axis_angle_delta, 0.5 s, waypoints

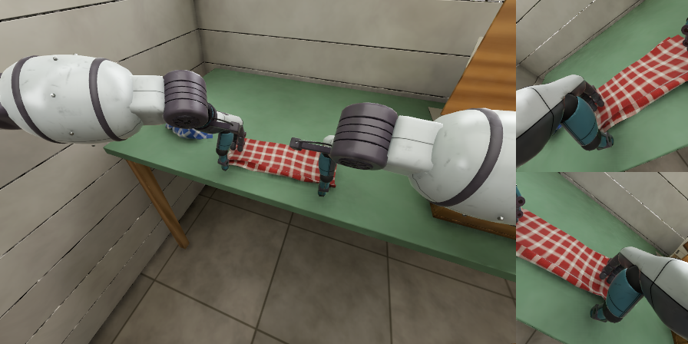R 666 -35 27, 2 0 -100, 100 -3 2, 67, tips 21 13 153, 30 101 155, 6 101 155. L 676 239 28, -1 0 -100, -100 4 1, 68, tips 21 -14 153, 30 -103 155, 5 -102 155. Base. Camera 252 24 441, 66 21 -72, 30 -95 0

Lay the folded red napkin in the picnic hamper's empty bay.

right position: -2.1 -0.1 0.0; gripper: 7.0; thumb: 0.0 -0.1 0.0; index: 0.0 0.3 -0.1; middle: -0.1 0.2 0.0
left position: -2.1 -0.1 0.0; rotation: -0.17 -0.82 -0.54 0.3; gripper: 7.0; thumb: 0.0 0.1 0.0; index: 0.0 -0.1 0.0; middle: 0.0 -0.1 0.0
base: 0.0 0.0 0.0
